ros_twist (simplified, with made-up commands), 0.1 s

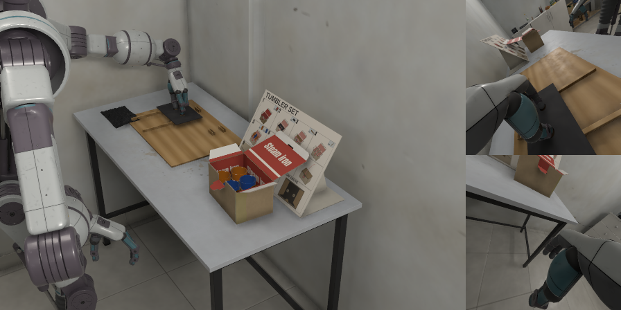R 171 -189 685, 0 1 -100, 91 -42 0, 97, tips 22 -1 153, 30 117 154, 6 117 154. L 641 544 773, -1 -1 -100, -13 99 -1, 26, tips 21 -26 153, 22 -90 155, 8 -54 93. Base. Camera -42 -1665 1926, 33 79 -52, 92 -40 -1

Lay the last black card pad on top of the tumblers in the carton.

right_twist: {linear: {x: 0.000, y: 0.000, z: 0.000}, angular: {x: 0.00, y: 0.00, z: 0.00}}
right_gripper: {position: 0.098}
right_thumb: {thumb_x: 0.000, thumb_y: 0.000, thumb_z: 0.000}
right_index: {index_x: 0.000, index_y: 0.000, index_z: 0.000}
right_middle: {middle_x: 0.000, middle_y: 0.000, middle_z: 0.000}
left_twist: {linear: {x: 0.005, y: 0.001, z: -0.038}, angular: {x: 0.00, y: 0.00, z: 0.00}}
left_gripper: {position: 0.026}
left_thumb: {thumb_x: 0.000, thumb_y: 0.000, thumb_z: 0.000}
left_index: {index_x: 0.000, index_y: 0.000, index_z: 0.000}
left_middle: {middle_x: 0.000, middle_y: 0.000, middle_z: 0.000}
cmd_vel: {linear: {x: 0.000, y: 0.000}, angular: {z: 0.00}}
